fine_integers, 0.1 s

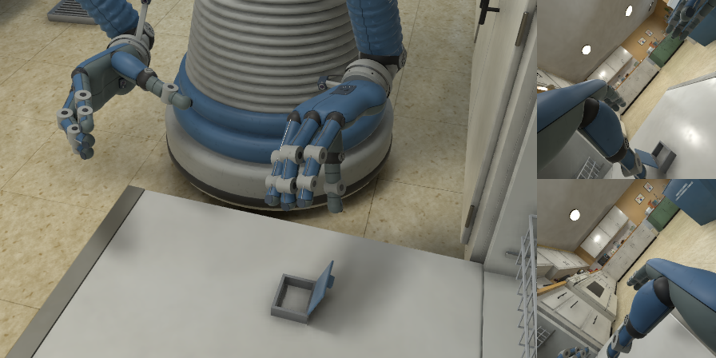R 530 -118 259, 61 79 -10, 79 -60 9, 154, tips 26 -17 196, 37 167 199, 7 168 200, -22 168 194. L 573 207 179, 67 4 -74, -70 38 -61, 154, tips 27 18 196, 37 -167 198, 7 -167 200, -22 -169 194. Camera 1327 356 857, -74 -21 -64, -28 96 0
52972,-11796,25905,-17510,-9604,-16641,15360,2631,-1732,19637,3711,16702,19851,696,16783,19960,-2207,16840,19372,57345,20695,17912,-13901,20407,-4874,15360,2688,1790,19597,3685,-16713,19802,708,-16746,19954,-2197,-16910,19354

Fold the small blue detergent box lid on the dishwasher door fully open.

done
